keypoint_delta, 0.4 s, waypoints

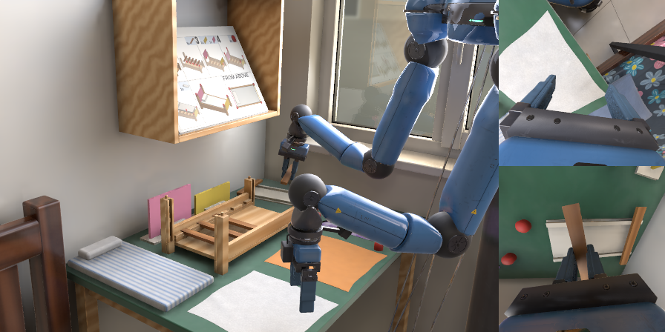R 151 561 1734, -14 98 11, -95 -17 26, 21. L 122 568 953, 0 100 0, 10 0 -99, 94. Base. Camera 1399, 1 29 96, 100 -2 0

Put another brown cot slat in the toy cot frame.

R506443413475495532483494497 L500500500
